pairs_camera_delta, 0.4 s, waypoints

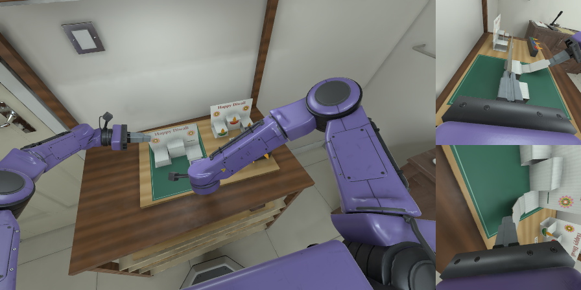R -70 102 670, -16 9 98, -24 -97 4, 0. L -286 -30 709, 90 0 44, 29 75 -60, 0. Base. Head -15 51. Camera 667, 0 -63 -78

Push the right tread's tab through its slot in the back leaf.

R: position x=-20 y=-86 z=+5 grip=+1 | L: position x=+0 y=+2 z=+1 rotation rx=-0.1 ry=+0.3 rz=+0.2 grip=-1 | base forward=+0 left=+0 turn_left=+0.0 | head pan=+1.0 tilt=+0.0
